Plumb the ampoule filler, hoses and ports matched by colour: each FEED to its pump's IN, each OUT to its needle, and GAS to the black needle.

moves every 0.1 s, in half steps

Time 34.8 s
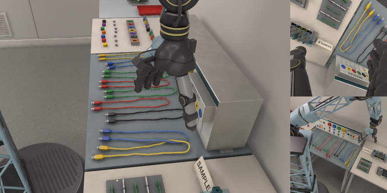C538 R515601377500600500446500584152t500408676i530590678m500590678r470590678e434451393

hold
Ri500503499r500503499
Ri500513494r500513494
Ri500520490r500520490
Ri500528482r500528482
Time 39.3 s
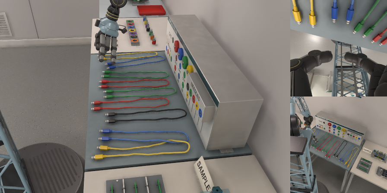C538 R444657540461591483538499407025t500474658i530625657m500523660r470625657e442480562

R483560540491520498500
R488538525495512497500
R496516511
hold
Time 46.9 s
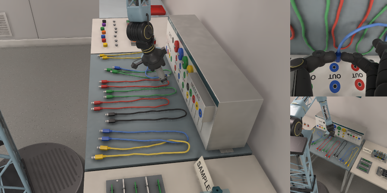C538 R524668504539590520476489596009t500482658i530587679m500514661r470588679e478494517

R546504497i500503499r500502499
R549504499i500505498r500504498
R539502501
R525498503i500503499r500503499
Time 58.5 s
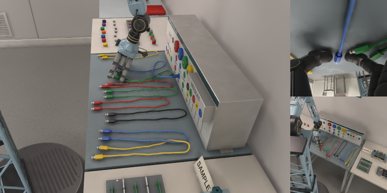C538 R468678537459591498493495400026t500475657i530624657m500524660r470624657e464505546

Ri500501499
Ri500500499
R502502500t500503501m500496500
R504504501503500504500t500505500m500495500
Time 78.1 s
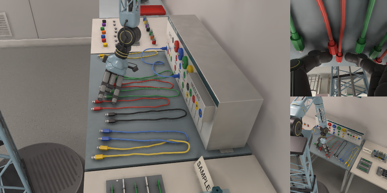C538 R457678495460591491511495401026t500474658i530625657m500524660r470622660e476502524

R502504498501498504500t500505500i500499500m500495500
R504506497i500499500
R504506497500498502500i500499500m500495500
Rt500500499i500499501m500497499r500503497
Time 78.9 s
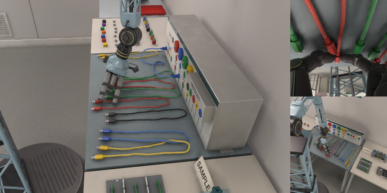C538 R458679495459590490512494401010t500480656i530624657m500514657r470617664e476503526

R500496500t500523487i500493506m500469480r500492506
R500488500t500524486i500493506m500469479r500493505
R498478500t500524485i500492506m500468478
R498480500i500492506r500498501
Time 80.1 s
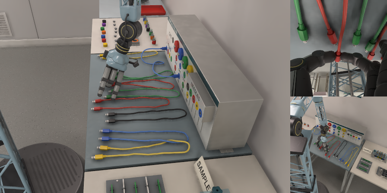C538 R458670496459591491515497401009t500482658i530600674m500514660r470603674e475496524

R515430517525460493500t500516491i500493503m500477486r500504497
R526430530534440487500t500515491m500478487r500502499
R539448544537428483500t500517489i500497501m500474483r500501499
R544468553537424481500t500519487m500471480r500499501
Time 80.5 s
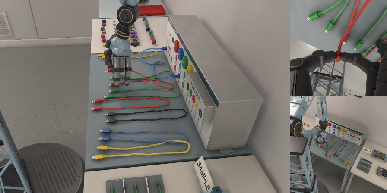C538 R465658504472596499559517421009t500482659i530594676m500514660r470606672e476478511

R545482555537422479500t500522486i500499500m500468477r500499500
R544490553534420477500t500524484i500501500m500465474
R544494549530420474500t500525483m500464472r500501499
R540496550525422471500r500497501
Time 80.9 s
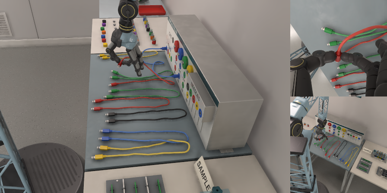C538 R475655515487599509596515475009t500482659i530595676m500514660r470605672e478472496

R538496550523420469500t500524482r500495502
R539496548520420468500
R539496546516420464500t500525482m500463471r500495503
R537496548513420461500r500494503
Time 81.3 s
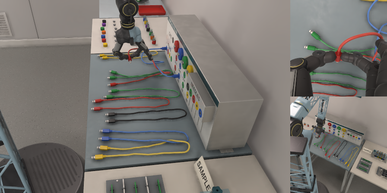C538 R484654526504598520592489537009t500482659i530594677m500514660r470599675e479473491

R536496550509422460500
R538496550506422458500r500498501
R542496551502424457500
R544498553499424453500
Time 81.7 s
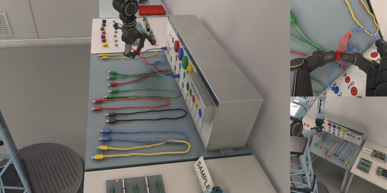C538 R494653538519593531548464580009t500482659i530594677m500514660r470596676e478474499

R548500558495426452500
R550506562493430450500
R555516565491436451500
R557530565490444455500
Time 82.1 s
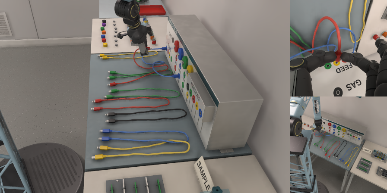C538 R504654550532586539494461592009t500482659i530594677m500514660r470596676e472479521

R559548564492468471500
R553560557
R540554539
R527538523
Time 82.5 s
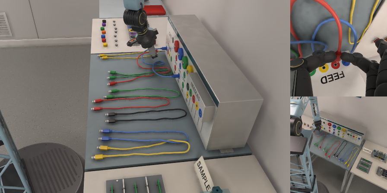C538 R516666563536584541476466591009t500482659i530594677m500514660r470596676e471493532

R512520510500502500500
R503508504t500524483m500464473r500499500
R500502498t500522485i500499500m500467476
Rt500519488i500495502m500471481r500496501
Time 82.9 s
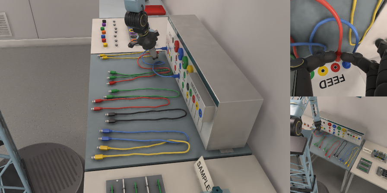C538 R517668564536584541476466591009t500482659i530594677m500514660r470595676e471496533

Rt500516490i500494502m500476485r500494502
Rt500513492i500496501m500480488r500495502
Ri500501500r500499500
Ri500504499r500502499
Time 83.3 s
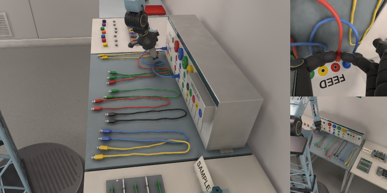C538 R517668564536584541476466591009t500482659i530590678m500514661r470590678e471496533

hold
Ri500502499r500503499
hold
hold
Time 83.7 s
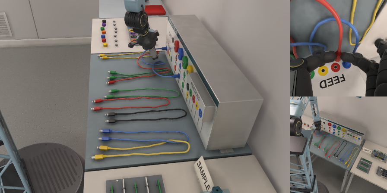C538 R517668563536584541476466591009t500482659i530593677m500514661r470593677e471496533

hold
hold
hold
hold
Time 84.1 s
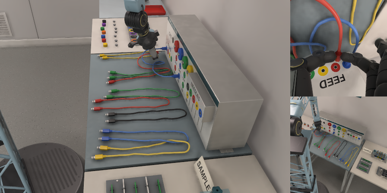C538 R517668563536584541476466591009t500482659i530593677m500514661r470593677e471496533

hold
hold
hold
R521498504
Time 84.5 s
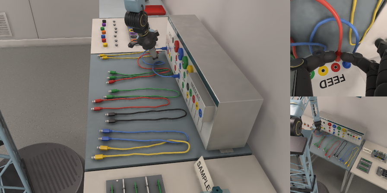C538 R517668564536584541476466591009t500482659i530593677m500514661r470593677e471496533

R542498506
R546500506
R535500504
R523498504
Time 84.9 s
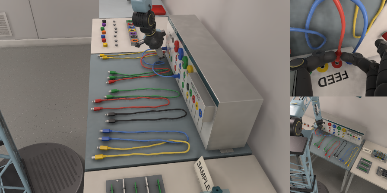C538 R526668565536584541476466591009t500482659i530593677m500514661r470593677e473498529

R517498503
R513500502
R513498502
R513498502
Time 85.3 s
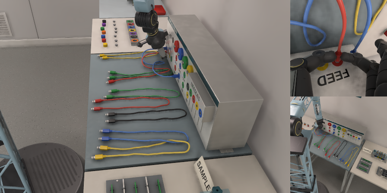C538 R528668565536584541476466591009t500482659i530593677m500514661r470593677e474498527

R513498502500500500500t500516490i500501499m500476485r500501500
R514498501t500518488m500473482
R517498503t500520487m500470479
R517498503t500522485m500467476
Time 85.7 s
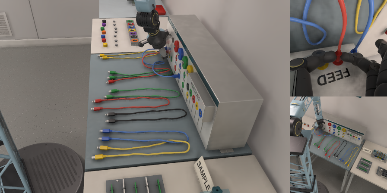C538 R529668565536584541476466591009t500482659i530594676m500514660r470595676e475499526

Rt500524483m500464472
Rt500525482m500463470
hold
R513496504500500500500
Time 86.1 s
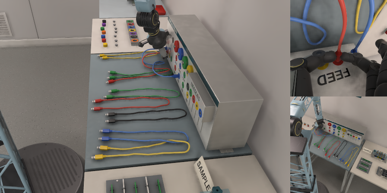C538 R529668565536584541476466591009t500482659i530594676m500515660r470595676e475499526

hold
Rt500522485m500467476
R511498502t500510495m500484492
R506498501t500499500m500499500
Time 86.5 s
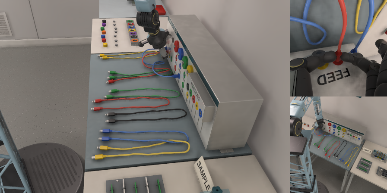C538 R529668565536584541476466591009t500482659i530594676m500514661r470595676e475498526

R504498501m500501500
R500498502t500499500
R490500500t500499500m500501500
R479500498t500498500i500502499m500502500r500502499
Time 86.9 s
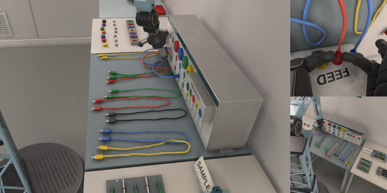C538 R528668565536584541476466591012t500480659i530594676m500516661r470595677e475498527

R476504501500498500500t500497500m500503500
R483506505502496498500
R491506504t500500499i500513493m500501499r500515492
Ri500516491r500519489
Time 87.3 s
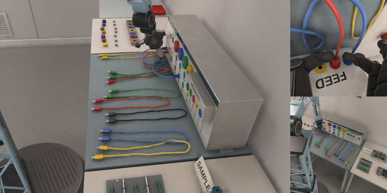C538 R525669566536583542474465590016t500479659i530601672m500518660r470603672e473499529

R498500500t500502499i500521487m500499499r500518489
Ri500514491r500514490
Ri500514490m500499500r500512490
R502502500t500504500m500496500r500508493
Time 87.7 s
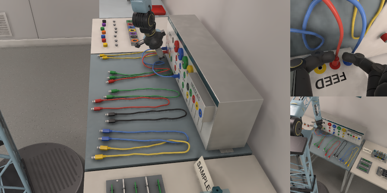C538 R525669566536583542474465590014t500480658i530621660m500517660r470622660e473499529

R504504497t500500499m500495500
R504504499m500495500
Rt500498500m500495500
R502498502m500495500
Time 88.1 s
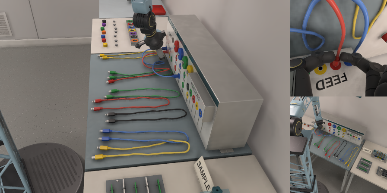C538 R525669566536583542474465590008t500480658i530624657m500512660r470621660e474499529

R502496502m500495500
R504496501t500502500m500499500
R508496500t500504499i500498502m500497498r500502498
R513496502t500507498i500493506m500494496r500497502
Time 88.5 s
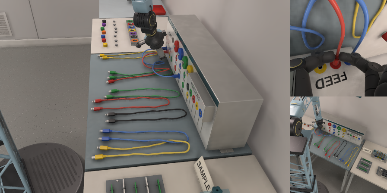C538 R526669566536583542474466590006t500480658i530624658m500510660r470621661e474499528

R519494505t500507497m500492495r500493506
R526494507i500492506r500492506
R532492508i500492506r500494504
R528494509i500492506r500495503
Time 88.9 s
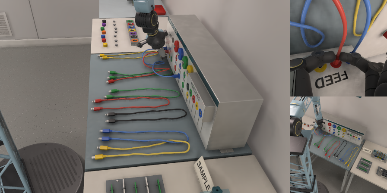C538 R528669566536584542475466590006t500481658i530614666m500511660r470611668e475499527

R528492507i500492505r500494504
R515494505i500492505r500493504
R500498502i500493504r500493504
R494500501i500492504
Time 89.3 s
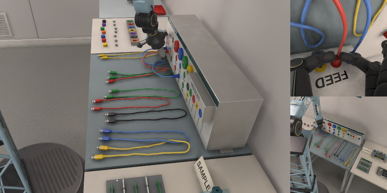C538 R528669566536583542475465590007t500481658i530605672m500511660r470603673e474499528

R490500500i500493504r500495502
R490502500i500494503r500496502
Ri500495502r500496502
R496500499r500496502
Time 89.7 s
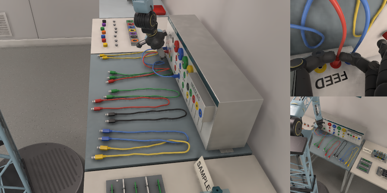C538 R527669566536583542474465590005t500482658i530597675m500510660r470598675e474499528

Ri500497501
hold
R496500499t500503498i500505498m500495497r500504498
Rt500498499i500518490m500504499r500516491
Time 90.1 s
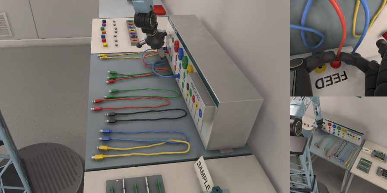C538 R527669566536583542474465590006t500481658i530598675m500510660r470598675e474499528

Rt500494501i500522487m500512500r500517490
Rt500493501i500523484m500513500r500521485
Rt500494500r500515489
Ri500508493r500512491
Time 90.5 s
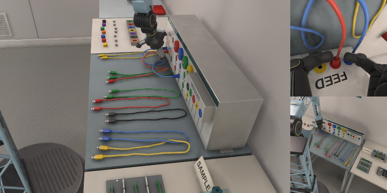C538 R526669566536583542474465590024t500475658i530622659m500523660r470622660e474499528

hold
hold
hold
hold
R495488495
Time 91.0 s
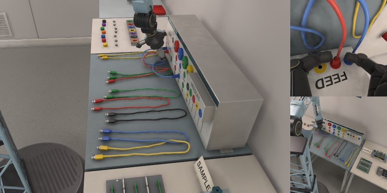C538 R526669566536583542474465590026t500474657i530624657m500524660r470623658e474499529

R487474486
R470454479501506504500
R452440472504514511500
R439442469509534527500
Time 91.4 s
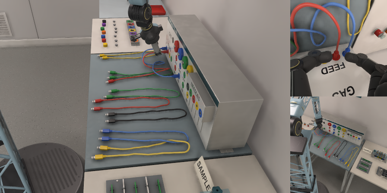C538 R518658561534584541484462591026t500474658i530624657m500524660r470623658e472488527

R433456466514556542500
R436474463515568550500
R441490458514570550500
R447500457512570551500
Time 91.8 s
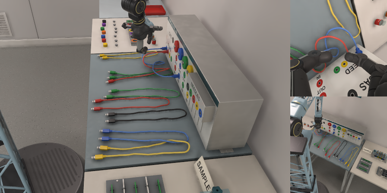C538 R504654552523591535543458580026t500474658i530624657m500524660r470623658e476478509

R453504456509572549500
R457508455505574548500
R460510459503574546500
R460510461500574545500
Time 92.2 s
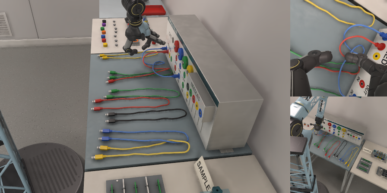C538 R495655543509595529590480539026t500474658i530624657m500524660r470623658e481478493

R462510458496574543500
R464510458493574540500
R462510460491576538500
R462508460487576537500
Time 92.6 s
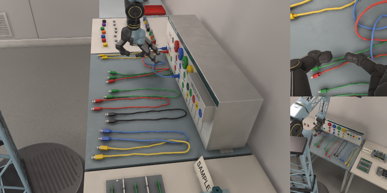C538 R486658534494597523598510482026t500474658i530624657m500524660r470623658e482479488

R462508460485574537500
R462510460482574536500
R462510458478576533500
R459510457475574531500
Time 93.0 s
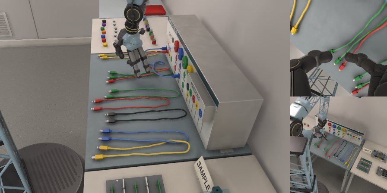C538 R477659525480597517566526429026t500474658i530624657m500524660r470623658e481479494

R457510457473574529500
R457510453469574530500
R454510450467572529500
R452512448466566525500
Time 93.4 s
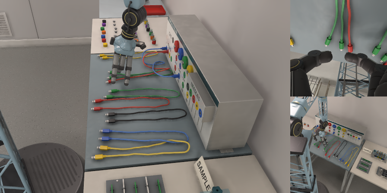C538 R467662514466594510511515402026t500474658i530624657m500524660r470623658e478481507

R450512448468560522500
R457510455473546517500
R467510464480532512500
R479506477489516506500
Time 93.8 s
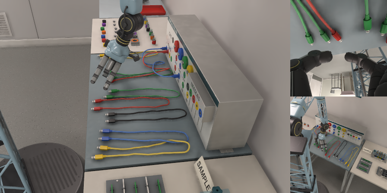C538 R458664505458591506478496403026t500474658i530624657m500524660r470623658e477486516

hold
hold
hold
R490514502500490500500
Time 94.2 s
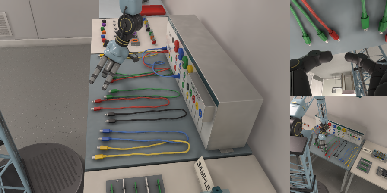C538 R457664504458591505478495402026t500474658i530624657m500524660r470623658e477487517

R480530504500478500500
R473544507500464500500
R473548507500456500500
R484546503498462500500
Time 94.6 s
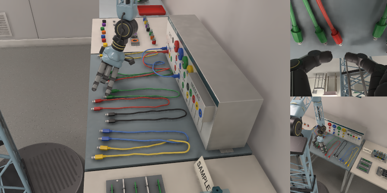C538 R452674505458590494506496400026t500474658i530624657m500524660r470623658e475496525

R500538500498474500500
R515524503500486500500
R527514505i500498503
R538506505i500497503
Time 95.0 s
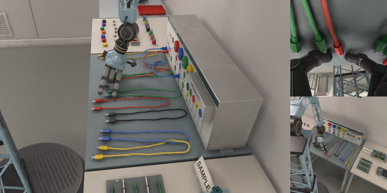C538 R456678506458590489515494401026t500474657i530628654m500524660r470623658e472502532

R542502506i500497503
R536500506t500500501i500497503
R527500503i500498502
hold
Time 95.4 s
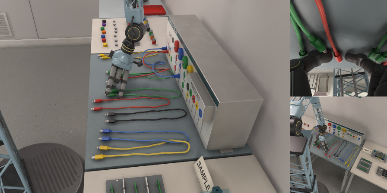C538 R463678507458590490514495401026t500474658i530625656m500524660r470623658e472503532

R504502499t500500501
Ri500499501
hold
Rt500501501m500498500
